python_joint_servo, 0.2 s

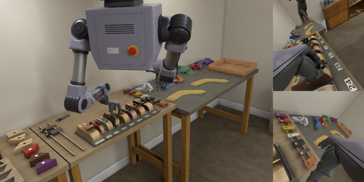R joints 31 -15 57 160 56 -163, 628 -9 1017, -6 4 -100, 99 -11 -6, 96, tips 15 -12 123, 26 105 124, 5 106 125, -16 106 122, -40 102 103. L joints -25 7 111 33 -58 -31, 297 218 936, -9 -15 -98, -88 48 1, 18, tips 15 -32 123, 22 -64 125, 5 -67 126, -12 -43 56, -28 -40 51. Torso joints 787. Base. Camera -1018 -349 1698, 88 28 -39, 28 -96 -6
right.servo_j([0.544, -0.263, 0.992, 2.788, 0.978, -2.838])
right.gripper.move(0.096)
right.move_thumb(0.015, -0.012, 0.123)
right.move_index(0.026, 0.105, 0.124)
right.move_middle(0.005, 0.106, 0.125)
right.move_ring(-0.016, 0.106, 0.122)
right.move_little(-0.040, 0.102, 0.103)
left.servo_j([-0.434, 0.118, 1.938, 0.578, -1.020, -0.544])
left.gripper.move(0.018)
left.move_thumb(0.015, -0.032, 0.123)
left.move_index(0.022, -0.064, 0.125)
left.move_middle(0.005, -0.067, 0.126)
left.move_ring(-0.012, -0.043, 0.056)
left.move_little(-0.028, -0.040, 0.051)
torso.move(0.787)
base.move(0.000, 0.000, 0.000)

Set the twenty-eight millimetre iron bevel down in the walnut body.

right.servo_j([0.543, -0.264, 0.994, 2.788, 0.980, -2.838])
left.servo_j([-0.435, 0.117, 1.935, 0.577, -1.020, -0.544])
left.gripper.move(0.021)
left.move_thumb(0.015, -0.031, 0.123)
left.move_index(0.022, -0.066, 0.125)
left.move_middle(0.005, -0.068, 0.126)
left.move_ring(-0.012, -0.042, 0.056)
left.move_little(-0.027, -0.040, 0.051)
